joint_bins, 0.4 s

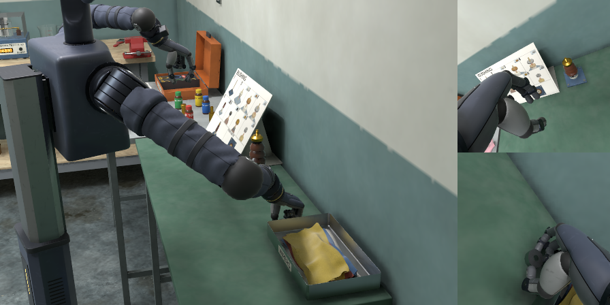R joints 46 52 -82 98 22 -44 63, 525 -233 -4, 1 0 -100, 99 15 1, 15, tips 17 25 106, 17 67 108, 6 43 66, -10 40 59, -21 40 54. L joints 117 64 -98 139 75 -80 77, 422 198 363, 0 -5 -100, -100 0 0, 33, tips 16 -22 125, 24 -71 126, 6 -71 126, -10 -40 66, -22 -39 59. Torso joints 818. Base. Camera -378 -1454 843, 47 80 -37, 86 -51 -2

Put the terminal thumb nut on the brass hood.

130 131 129 133 131 124 127 0 128 128 128 128 128 128 128 128 127 128 128 128 128 128 127 128 128 128 128 128 128 128 89 128 128 128 128 128 128 128 128 128 128 128 128 128 128 128 128 128 128 128
